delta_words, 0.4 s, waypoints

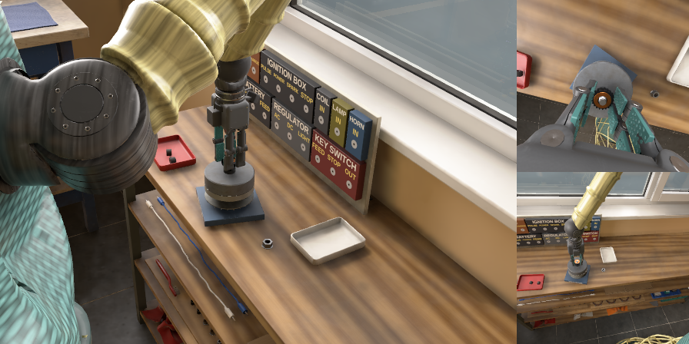R -46 758 1216, 0 100 -1, 50 -1 -87, 31. Base. Camera 898, 1 55 84, 100 -2 0

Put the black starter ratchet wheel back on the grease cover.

R down 10 tipaway 0 close 30 B500500500
